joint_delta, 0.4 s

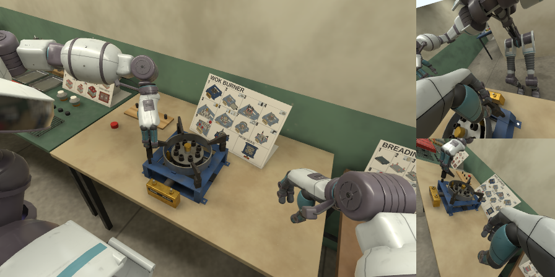R joints 137 101 -94 129 100 -65 -7, 504 -429 241, -1 -1 -100, 82 58 -1, 36, tips 21 30 153, 34 86 154, 9 87 154. L joints 130 47 -99 112 133 -74 -77, 551 82 192, -3 -2 -100, 70 72 -3, 5, tips 21 -45 153, 34 -69 154, 9 -70 154. Torso joints 391. Base. Camera 102 -351 768, 67 30 -68, 46 -88 6

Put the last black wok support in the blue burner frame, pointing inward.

R500500500499500500499501t500500500i500499500 L497515499520481522510495t503482494i498510496m499509496 B500500500
